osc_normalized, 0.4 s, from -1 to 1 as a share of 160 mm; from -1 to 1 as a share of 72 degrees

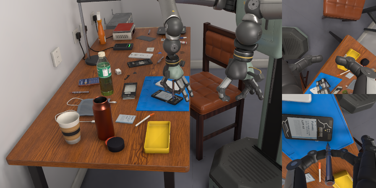R 499 -91 68, 0 0 -100, -55 84 0, 5, tips 0 -13 129, 23 81 144, 0 10 131, -23 81 144. L 473 288 217, 18 1 -98, 98 -2 18, 26, tips 0 23 129, 23 -102 129, 0 -21 131, -23 -102 129. Base. Camera 1066 995 770, -30 -81 -49, -92 39 -8

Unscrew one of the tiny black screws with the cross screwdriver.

[0.019, -0.009, -0.001, -0.001, 0.000, -0.711, 1.00, 0.000, 0.000, 0.000, 0.000, 0.000, 0.000, 0.000, 0.000, 0.000, 0.000, 0.000, 0.000, 0.000, 0.000, 0.000, 0.000, 0.000, 0.000, 0.58, 0.000, 0.000, 0.000, 0.000, 0.000, 0.000, 0.000, 0.000, 0.000, 0.000, 0.000, 0.000, 0.000, 0.000, 0.000]
